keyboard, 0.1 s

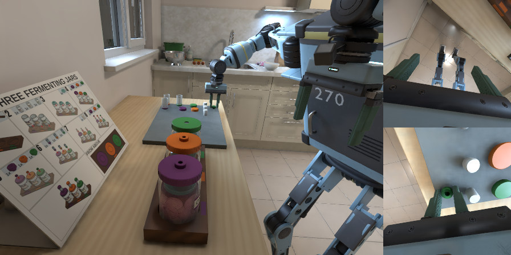R 141 358 1098, 0 100 -1, -100 0 2, 24. L 267 152 376, 0 100 0, -37 0 93, 110. Base. Camera 396, 2 41 91, 100 -5 0

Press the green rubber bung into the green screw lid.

R> x2
